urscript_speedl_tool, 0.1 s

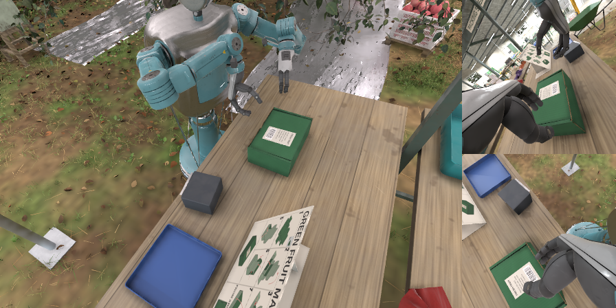R 42 579 682, 73 57 -38, -62 78 -1, 50, tips 15 14 124, 21 79 126, 4 80 125. L 170 614 841, 0 99 -15, 3 15 99, 46, tips 15 -16 124, 21 -77 125, 4 -78 125. Base. Camera 810, -5 78 63, 100 6 0

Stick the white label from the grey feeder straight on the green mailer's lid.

speedl(in_tool([0.000, 0.000, 0.000, 0.00, 0.00, 0.00]), a=5) # right
rq_move(121) # right
set_thumb([0.000, 0.000, 0.000]) # right
set_index([0.000, 0.000, 0.000]) # right
set_middle([0.000, 0.000, 0.000]) # right
speedl(in_tool([-0.010, 0.037, -0.015, 0.10, -0.04, -0.03]), a=5) # left
rq_move(122) # left
set_thumb([0.000, 0.000, 0.000]) # left
set_index([0.000, 0.000, 0.000]) # left
set_middle([0.000, 0.000, 0.000]) # left
set_base([0.000, 0.000, 0.00])
